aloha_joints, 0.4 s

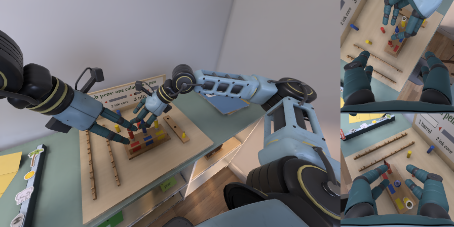R joints 101 68 -88 126 -78 53 -93, 458 -105 163, 35 61 -71, 87 -50 0, 37, tips 19 -27 131, 19 26 131, -19 26 131, -19 -26 131. L joints 94 26 -60 113 -87 94 -62, 395 -17 233, 23 -39 -89, -87 -50 -1, 112, tips 18 65 131, 19 -65 131, -19 -65 131, -19 65 131. Torso joints 582. Base. Camera 125 -44 469, 64 -38 -67, -51 -86 0
[1.641, 0.458, -1.043, 1.977, -1.514, 1.647, -1.080, 1.00, 0.018, 0.065, 0.131, 0.019, -0.065, 0.131, -0.019, -0.065, 0.131, -0.019, 0.065, 0.131, 1.755, 1.193, -1.531, 2.194, -1.363, 0.917, -1.614, 0.33, 0.019, -0.027, 0.131, 0.019, 0.026, 0.131, -0.019, 0.026, 0.131, -0.019, -0.026, 0.131, 0.582, 0.000, 0.000, 0.000]

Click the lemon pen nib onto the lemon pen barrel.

[1.641, 0.459, -1.043, 1.977, -1.514, 1.647, -1.080, 1.00, 0.019, 0.065, 0.131, 0.019, -0.065, 0.131, -0.019, -0.065, 0.131, -0.019, 0.065, 0.131, 1.768, 1.198, -1.517, 2.195, -1.343, 0.936, -1.616, 0.35, 0.019, -0.028, 0.131, 0.019, 0.027, 0.131, -0.019, 0.027, 0.131, -0.019, -0.027, 0.131, 0.582, 0.000, 0.000, 0.000]
